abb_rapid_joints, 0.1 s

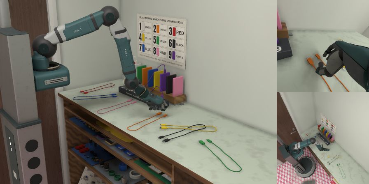R joints 27 60 109 -33 34, 578 -232 36, 33 21 -92, 59 -80 3, 13, tips 18 27 106, 17 67 108, 6 43 74. Torso joints 741. Base. Camera -550 -1573 732, 56 76 -32, 80 -60 -1
MoveAbsJ [27.3,60.5,108.6,-33.4,33.7], vmax, fine, tool0;
g_MoveTo 13.2;
Set_thumb [17.5,27.1,106.3];
Set_index [17.3,67.0,107.7];
Set_middle [6.0,43.4,73.9];
Set_torso [741.4];
Set_base [0.0,0.0,0.0];

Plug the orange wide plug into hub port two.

MoveAbsJ [26.3,62.0,107.3,-34.1,34.3], vmax, fine, tool0;
g_MoveTo 12.9;
Set_thumb [17.4,27.0,106.3];
Set_index [17.8,67.1,107.6];
Set_middle [5.8,43.7,73.3];
